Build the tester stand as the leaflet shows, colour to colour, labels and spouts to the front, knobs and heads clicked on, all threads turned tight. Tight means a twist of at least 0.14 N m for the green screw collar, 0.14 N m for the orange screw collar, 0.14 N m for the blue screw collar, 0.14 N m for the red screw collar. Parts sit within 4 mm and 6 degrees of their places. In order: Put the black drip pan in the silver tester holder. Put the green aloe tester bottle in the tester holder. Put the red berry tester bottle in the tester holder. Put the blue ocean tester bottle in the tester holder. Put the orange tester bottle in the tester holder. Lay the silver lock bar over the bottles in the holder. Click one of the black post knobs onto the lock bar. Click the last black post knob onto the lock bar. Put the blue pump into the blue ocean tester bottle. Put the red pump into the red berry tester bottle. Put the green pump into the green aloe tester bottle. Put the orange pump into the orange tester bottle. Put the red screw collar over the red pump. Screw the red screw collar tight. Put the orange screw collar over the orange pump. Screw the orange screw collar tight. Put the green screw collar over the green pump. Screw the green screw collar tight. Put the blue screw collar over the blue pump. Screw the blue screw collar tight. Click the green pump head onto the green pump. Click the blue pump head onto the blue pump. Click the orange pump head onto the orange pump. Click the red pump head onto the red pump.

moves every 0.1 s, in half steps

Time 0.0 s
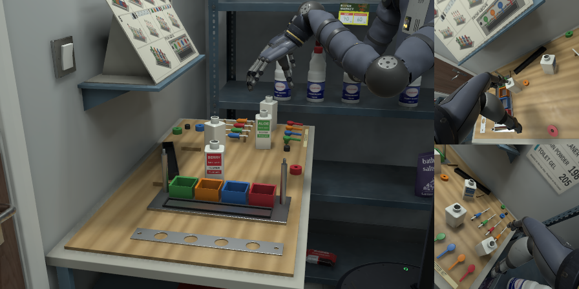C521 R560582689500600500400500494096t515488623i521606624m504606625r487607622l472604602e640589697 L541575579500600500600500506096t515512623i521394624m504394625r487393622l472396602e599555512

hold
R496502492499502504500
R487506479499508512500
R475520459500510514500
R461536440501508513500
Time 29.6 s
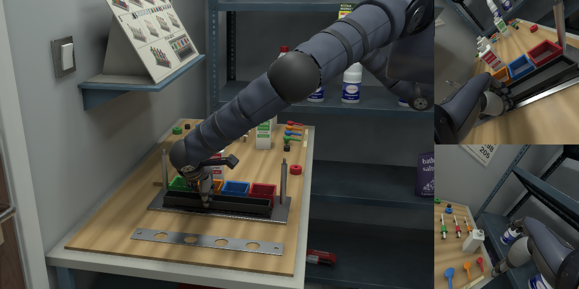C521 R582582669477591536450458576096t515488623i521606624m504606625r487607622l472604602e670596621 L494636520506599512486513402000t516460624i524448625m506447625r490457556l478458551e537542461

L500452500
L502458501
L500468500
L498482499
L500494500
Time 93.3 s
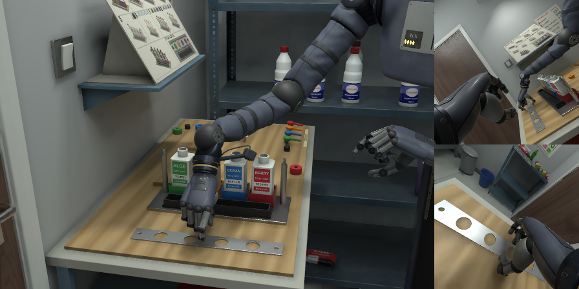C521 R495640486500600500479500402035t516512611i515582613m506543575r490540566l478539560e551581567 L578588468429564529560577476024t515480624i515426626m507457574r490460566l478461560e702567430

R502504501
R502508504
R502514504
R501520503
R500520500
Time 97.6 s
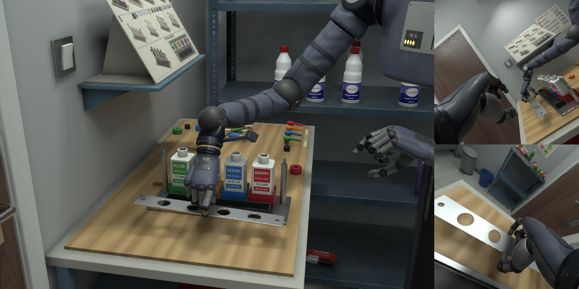C521 R497630500499600500478500402026t516519607i517576608m506544565r490542558l478541553e553583583 L578588468429564529560577476024t515480624i515426626m507457574r490460566l478461560e702567430

R510426567t500513496i501487495m500500499r499500499l500501498
R512422565
R513420564501502498500t501514496i502486495m500501499r500501498
R515430570
R519442580
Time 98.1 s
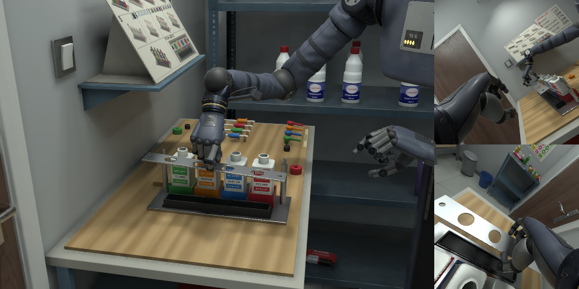C521 R501610518499600500477500403027t516519607i516576608m506545564r490543556l478542551e553579602 L577588468429564529560577476024t515480624i515426626m507457574r490460566l478461560e702567430

R522460587e522484575
R523476585498500499500
R519492568
R512504547
R505508525501502498500
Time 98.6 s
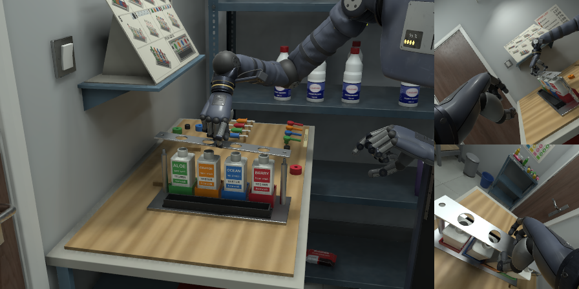C521 R506605538500600499477499403027t516519607i516576608m506545564r490543556l478542551e560575620 L578588468429564529560577476024t515480624i515426626m507457574r490460566l478461560e702567430

hold
hold
hold
hold
R500500500498498492500
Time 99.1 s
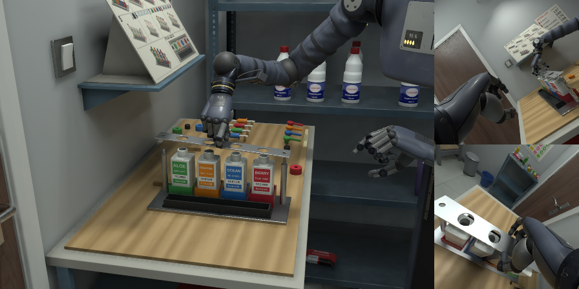C521 R506606539500600500476500403027t516519607i516576608m506545564r490543556l478542551e560575620 L577588468429564529560577476024t515480624i515426626m507457574r490460566l478461560e702567430

R500504500496498485500
R500514500
R500520500
R502518501
R502512501
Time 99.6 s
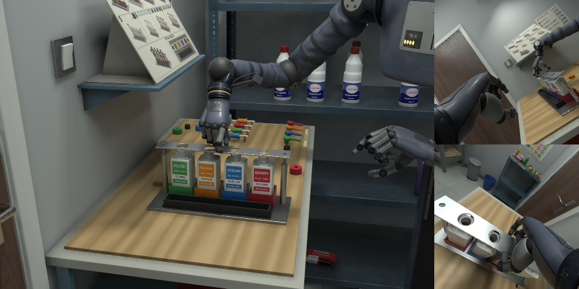C521 R506609539507600498477500403027t516519607i516576608m506545564r490543556l478542551e560576619 L577588468429564529560577476024t515480624i515426626m507457574r490460566l478461560e702567430

R500510500
R500510500
R500510500
R500512500
R500512500
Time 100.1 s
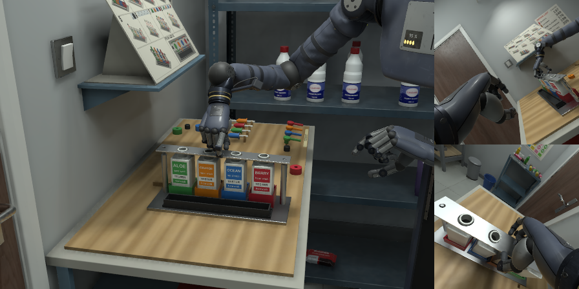C521 R506613539507600498477500403027t516519607i516576608m506545564r490543556l478542551e561576619 L577588468429564529560577476024t515480624i515426626m507457574r490460566l478461560e702567430

R500512500
R500510500
R500508500
hold
hold
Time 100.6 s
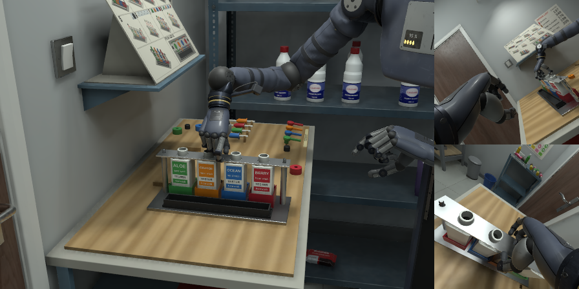C521 R506615539507600498477500403027t516519607i516576608m506545564r490543556l478542551e562577618 L577588468429564529560577476024t515480624i515426626m507457574r490460566l478461560e702567430

hold
hold
hold
R500498500498500499500t500507498i501492498 L503488478
Rt501500500i500499500 L507474454e513482494
R500496500t499498500i500502500 L507464440
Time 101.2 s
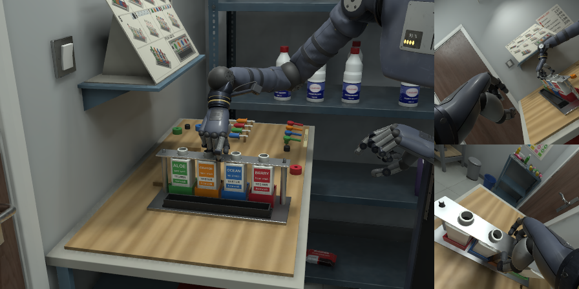C521 R506615539507600497477499403027t516519607i516576608m506545564r490543556l478542551e562577618 L578585463429564529560577476024t515480624i515426626m507457574r490460566l478461560e703565429

R503492499t499497501i499503500 L505456431
R500470500t499495503i499505503m500500501 L502448429
R496446502502498501500t499494506i499506507m500499505r500500503l500500503 L498446431e501474484
R500424507501494503500m500500506r500497506l501498505 L497446433e498484489
R507412512502488504500m500500506r500498504l500499503 L496450437
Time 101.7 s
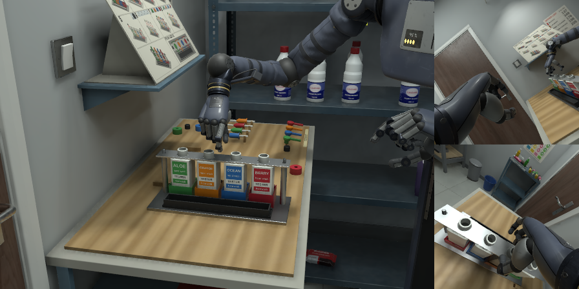C521 R506604539506600498479499402037t515512612i515583614m506544568r490542559l478541554e559573620 L578572444429564529560577476024t515480624i515426626m507457574r490460566l478461560e705557424

R508408513503482507500t500498502m500499505r500497504l501498505 L496458449
R507412514501480506500t500499501m500499504r500498503 L497468462
R508428513501482506500m500499503 L497482479
R507448507501484506500r500500502l500500502 L499494494
R505472503 L500500500
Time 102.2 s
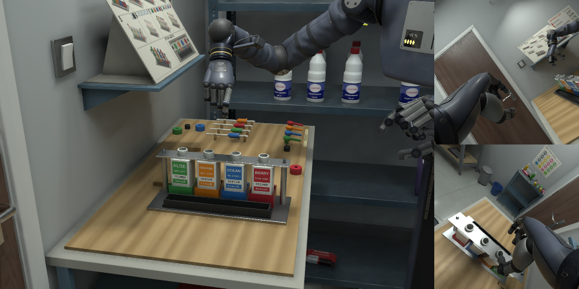C521 R508583543500600500495500400038t515511614i515583615m506544574r490539564l479539559e552565623 L578565435429564529560577476024t515480624i515426626m507457574r490460566l478461560e703554421

Rr500501501
Rr500501501
Rr500501501
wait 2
B500500497
B500500487
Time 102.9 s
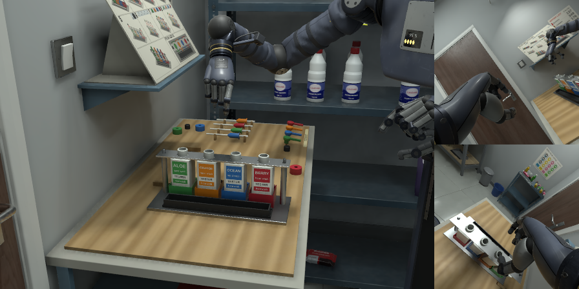C521 R508582543500600500496500400038t515511614i515583615m506544574r490540566l478539560e552564623 L577565436429564529560577476024t515480624i515426626m507457574r490460566l478461560e703554421

B500500472
L498500503 B500500457
R499500504 B500500446
R498500506 B500500437
L499500502 B500500431
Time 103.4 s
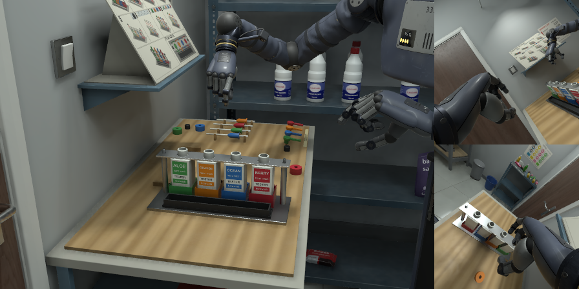C521 R510582567500600500479500402038t515511614i515583615m506544574r490540566l478539560e567564639 L560565449435564541555577466024t515480624i515426626m507457574r490460566l478461560e682554414

B500500428
B500500429
B500500434
B500500441
B500500450
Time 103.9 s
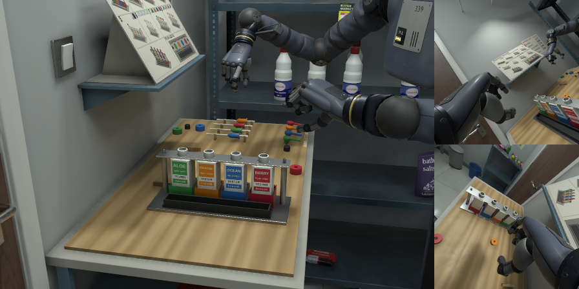C521 R521582602500600500455500411038t515510614i515583615m506544574r490540566l478539560e595564657 L540565475448564556544577453024t515480624i515426626m507457574r490460566l478461560e648554410

B500500462
R501500496 B500500476
L502500497 B500500490
hold
R499498497
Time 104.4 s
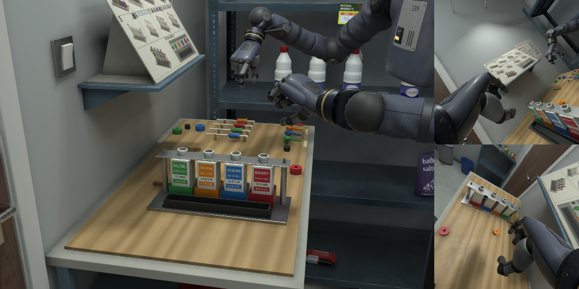C521 R527582612500600500447500415038t515510614i515583615m506544574r490540566l478539560e604564660 L535565484452564560540577450024t515480624i515426626m507457574r490460566l478461560e637554410

hold
L500500500
hold
hold
hold
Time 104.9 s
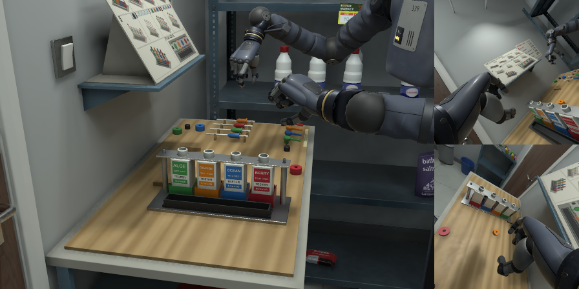C521 R527582611500600500448500415038t515510614i515583615m506544574r490540566l478539560e604564660 L535565484452564560540577450024t515480624i515426626m507457574r490460566l478461560e638554410

R500502500 L500502500
R500510500e500510500 L500510500e500510500
R500522500e500524500 L500522500e500522500
R500534500e500534500 L500532500e500534500
R500542500e502540501 L500542500e502542501
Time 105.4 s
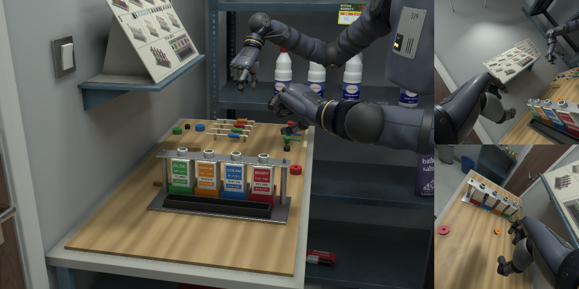C521 R527588611500600500448500415038t515510614i515583615m506544574r490540566l478539560e604569660 L535571484452564560540577450024t515480624i515426626m507457574r490460566l478461560e638559410

R500550500e503544499 L500550500e502548504
R500548500e503544499 L500550500e501546503
R500542500e500542500 L500542500e500542500
R500542500e500542500 L500542500e500542500
R500540500e500540500 L500540500e500540500
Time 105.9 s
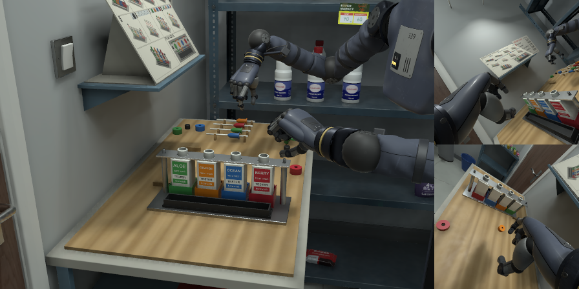C521 R527601611500600500448500415038t515510614i515583615m506544574r490540566l478539560e605581660 L535584484452564560540577450024t515480624i515426626m507457574r490460566l478461560e638571411

R500540500e500540500 L500540500e500540500
R500540500e500540500 L500540500e500540500
R500538500e500540500 L500538500e500538500
R500538500e500540500 L500538500e500538500
R500540500e500540500 L500538500e500540500
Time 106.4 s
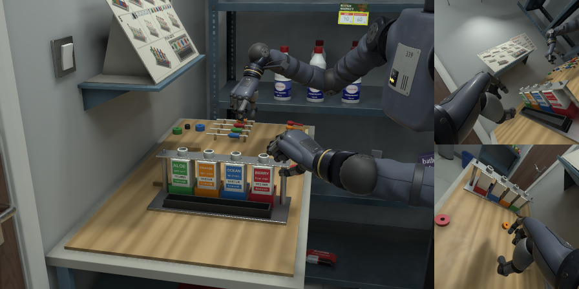C521 R526612611500600500448500415038t515510614i515583615m506544574r490540566l478539560e605592660 L535595484452564560540577450024t515480624i515426626m507457574r490460566l478461560e638582411

R500540500e500540500 L500540500e500540500
R500538500e500538500 L500538500e500538500
R500536500e500538500 L500536500e501536498
R502538501e500538500 L500536500e500538500
R502536501e500538500 L500538500e500538500
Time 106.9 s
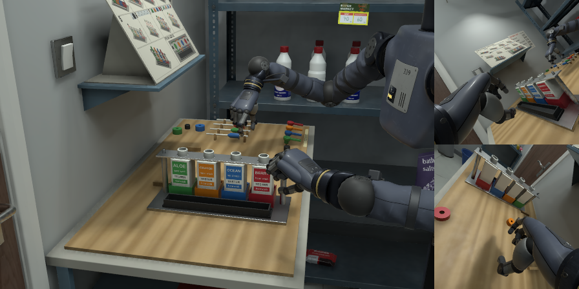C521 R527623612500600500448500415038t515510614i515583615m506544574r490540566l478539560e605603660 L535605484452564560540577450024t515480624i515426626m507457574r490460566l478461560e638593411

R501536498e499538502 L500538500e500536500
R501530498e496536502 L500532500e499532497
R500522500e494530501 L500520500e499524494
L501508498
hold
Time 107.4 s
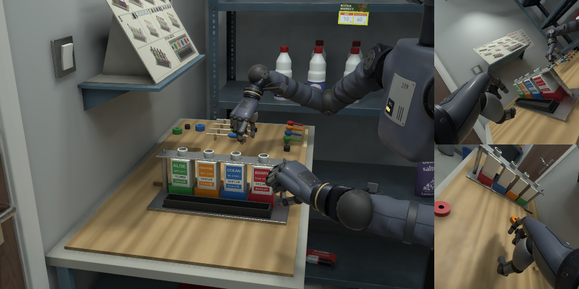C521 R527628611500600500448500415038t515510614i515583615m506544574r490540566l478539560e604611660 L535611484452564560540577450024t515480624i515426626m507457574r490460566l478461560e638600410

L502502501
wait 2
L500500500
Rt501499501i500502502
Rt501493506i499509507
Rt500485509i500516509
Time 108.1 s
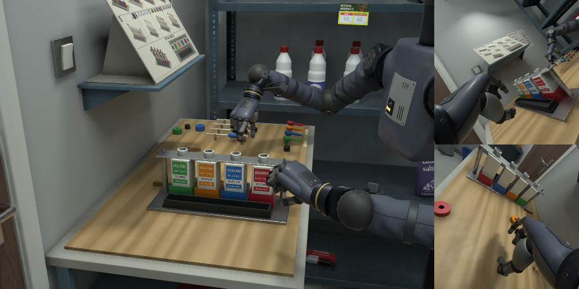C521 R527628611500600500448500415041t516509616i515587618m506544574r490540566l478539560e604611660 L535611484452564560540577450024t515480624i515426626m507457574r490460566l478461560e638600410

Rt500481508i500516507
Rt501485503i501512502
hold
Rt499496499
Ri500501500
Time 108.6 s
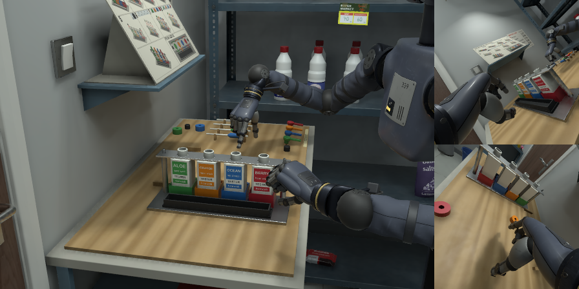C521 R527628611500600500448500415071t516488623i515605624m506544574r490540566l478539560e604611660 L535611484452564560540577450024t515480624i515426626m507457574r490460566l478461560e638600410

hold
hold
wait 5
R502500501500490500500t500512501i500493501
R506500502500480500500t500517501i500488501
R516500506500472500500t500516501i500488501
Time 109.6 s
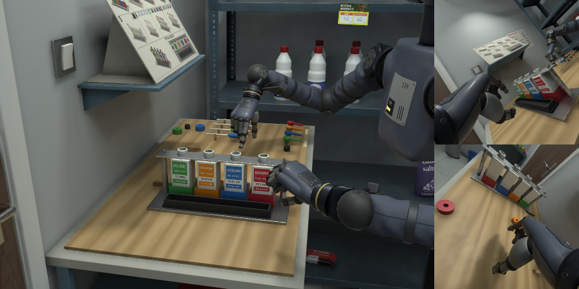C521 R527628612500600500454500411058t515497624i515597626m506544574r490540566l478539560e603610660 L535611484452564560540577450024t515480624i515426626m507457574r490460566l478461560e638600410

R527498511500466500500t500513500
R539498517500464500500t500513500i500492499
R546500521500464500500t500511500i500490499
R549502521500462500500t500504500i500490500
R546504521501462498500t500503500i500495500
